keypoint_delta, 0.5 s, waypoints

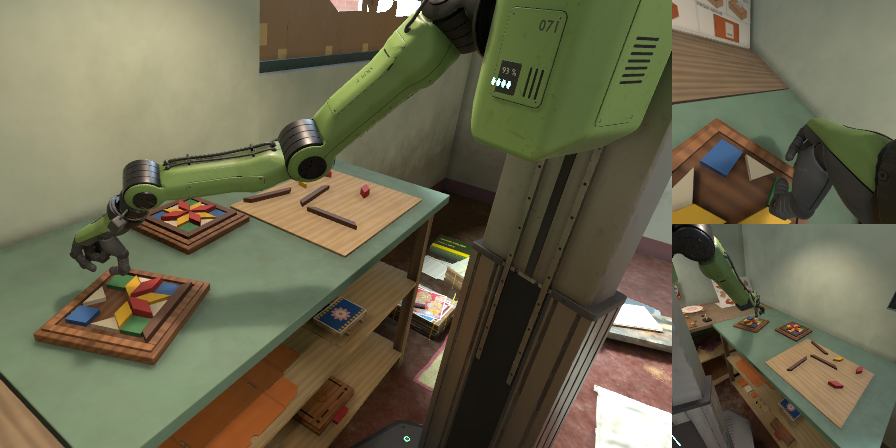R -402 514 693, 2 100 0, -98 2 20, 17, tips 17 25 106, 17 70 108, 6 44 74, -10 40 66. Base. Camera 572, 4 47 88, 100 -9 0

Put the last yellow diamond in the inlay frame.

R499451642514495474530501518t500500500i500500500m500500500r500500499 B500500500
